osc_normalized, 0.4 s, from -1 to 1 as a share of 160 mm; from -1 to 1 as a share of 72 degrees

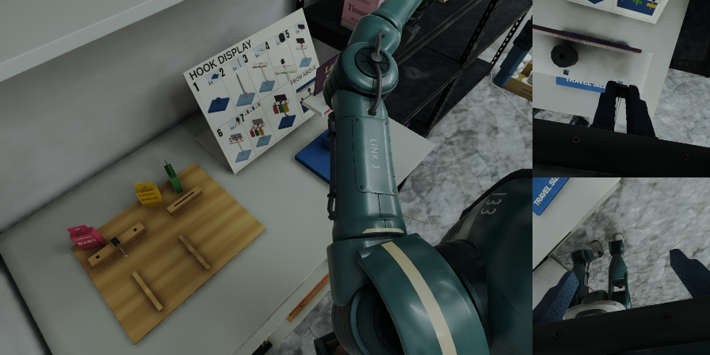R 351 -224 376, 0 0 -100, 0 -100 0, 110. L 583 -60 287, 22 12 -97, 46 -89 0, 13. Base. Camera 3 365 756, 56 -15 -81, -28 -96 -2

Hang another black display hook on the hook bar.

[0.000, 0.000, 0.000, 0.000, 0.000, 0.000, -1.00, -0.012, -0.007, -0.020, 0.000, 0.000, 0.000, 1.00, 0.000, 0.000, 0.000]
